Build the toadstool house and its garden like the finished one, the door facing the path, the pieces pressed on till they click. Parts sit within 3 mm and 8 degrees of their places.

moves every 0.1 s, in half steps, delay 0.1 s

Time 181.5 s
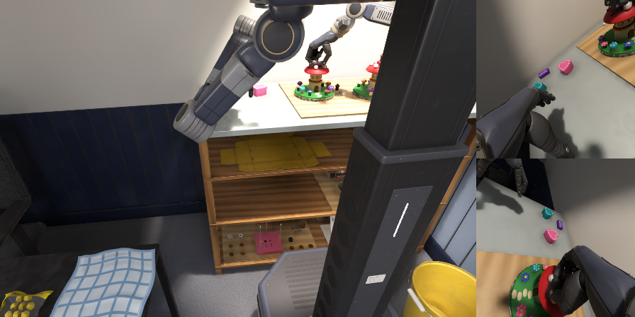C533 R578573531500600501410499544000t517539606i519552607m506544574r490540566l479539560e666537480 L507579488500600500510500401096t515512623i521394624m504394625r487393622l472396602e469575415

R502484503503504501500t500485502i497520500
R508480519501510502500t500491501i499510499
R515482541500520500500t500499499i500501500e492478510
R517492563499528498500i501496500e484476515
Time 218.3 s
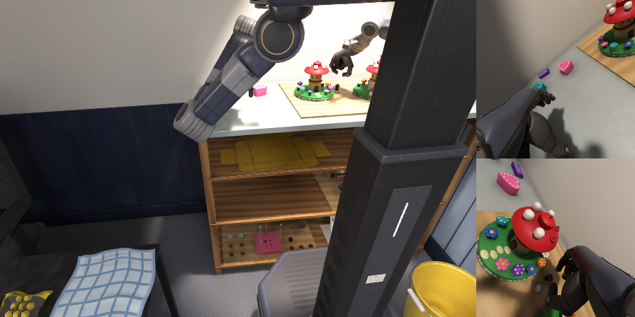C533 R608588539513599509448499585013t518527607i517567608m506543574r490540566l478539559e677548467 L507579489500600500510500401096t515512623i521394624m504394625r487393622l472396602e469575415

R516550499
R506532498
R502514499
hold
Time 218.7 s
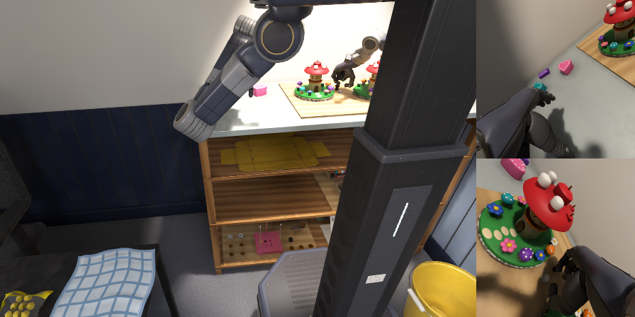C533 R612599539515598509447500585013t518527606i517567608m506543574r490540566l479539560e678554462 L507579489500600500510500401096t515512623i521394624m504394625r487393622l472396602e469575415

hold
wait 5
R499506498
R499516498
R499526498e497506499
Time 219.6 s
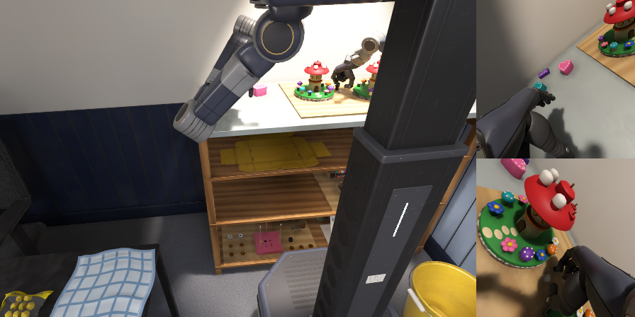C533 R611600539515598509447500585013t518527606i517567608m506543574r490540566l479539560e678554462 L507579489500600500510500401096t515512623i521394624m504394625r487393622l472396602e469575415

R500528500
R502524499
R501516497
R501506497
